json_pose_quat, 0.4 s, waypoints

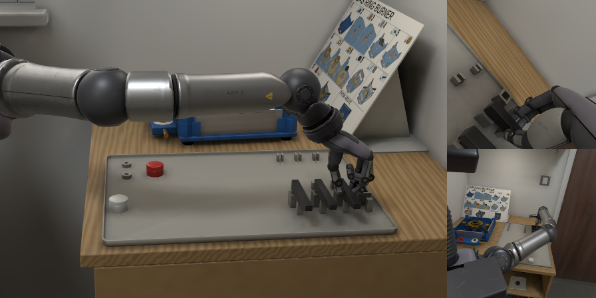R 471 -616 47, 0 0 -100, 86 -51 0, 7, tips 13 28 105, 20 47 106, 6 48 105, -8 34 53. Base. Camera -393 -1390 549, 57 74 -36, 79 -61 2
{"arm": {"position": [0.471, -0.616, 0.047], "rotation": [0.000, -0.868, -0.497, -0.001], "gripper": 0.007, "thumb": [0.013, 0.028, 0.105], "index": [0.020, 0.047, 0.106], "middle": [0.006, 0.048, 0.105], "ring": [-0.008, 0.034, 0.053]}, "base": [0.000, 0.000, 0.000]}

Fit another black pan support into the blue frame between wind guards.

{"arm": {"position": [0.473, -0.610, 0.093], "rotation": [-0.002, -0.867, -0.499, 0.000], "gripper": 0.000, "thumb": [0.015, 0.046, 0.099], "index": [0.018, 0.036, 0.102], "middle": [0.005, 0.042, 0.102], "ring": [-0.008, 0.034, 0.051]}}
